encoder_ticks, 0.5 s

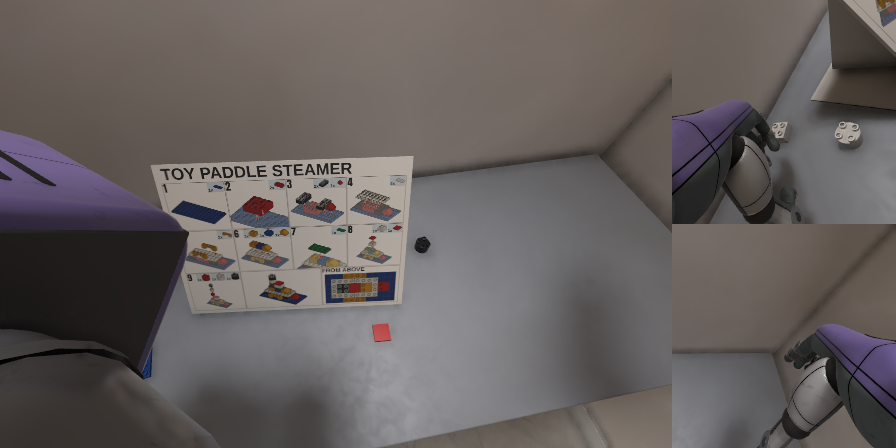R joints 131 44 -62 96 -101 107 -133, 494 -192 599, 0 0 -100, 100 0 0, 96, tips 15 -12 123, 21 106 124, 4 106 125, -13 107 122. L joints -33 41 44 88 94 -45 -55, 193 572 57, 0 0 -100, -100 4 0, 28, tips 16 -17 107, 16 -77 108, 7 -43 75, -10 -40 66. Torso joints 476. Base. Head 30 55. Camera 126 36 615, 50 29 -82, 50 -87 0
3538,2547,1344,3135,904,3268,536,96,15,-12,123,21,106,124,4,106,125,-13,107,122,1676,2517,2551,3045,3114,1532,1424,28,16,-17,107,16,-77,108,7,-43,75,-10,-40,66,476,0,0,2048,2390,2673

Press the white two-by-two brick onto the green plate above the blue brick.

3538,2548,1344,3135,904,3268,536,96,15,-12,123,21,106,124,4,106,125,-13,107,122,2006,2677,2316,2746,3216,1307,1053,28,15,-16,107,16,-77,108,7,-43,75,-10,-40,66,476,0,0,2048,2390,2673
